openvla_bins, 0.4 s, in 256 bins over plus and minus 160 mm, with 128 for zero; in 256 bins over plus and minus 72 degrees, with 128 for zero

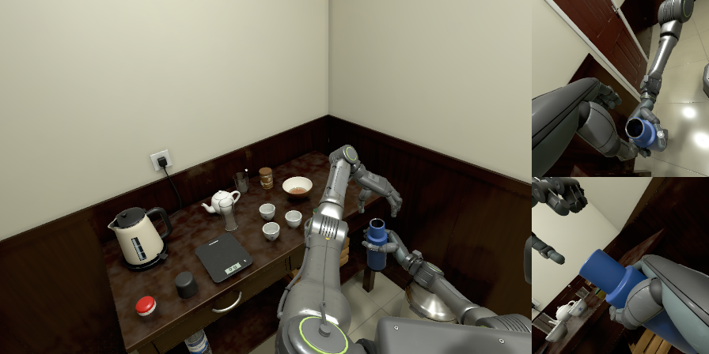R 405 248 1180, -91 -5 41, 34 -64 69, 33, tips 18 30 146, 25 85 148, 5 77 146, -15 83 145, -33 93 129. L 411 125 1081, 21 81 55, -91 -5 41, 92, tips 18 -1 148, 25 -111 149, 5 -111 149, -15 -112 144, -33 -112 128. Camera 904, -11 -84 -54

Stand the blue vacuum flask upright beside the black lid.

128 128 128 128 128 128 39 128 128 128 128 128 128 128 128 128 128 128 128 128 128 128 129 136 133 128 128 128 184 128 123 128 128 134 128 128 133 128 128 134 128 128 131 129
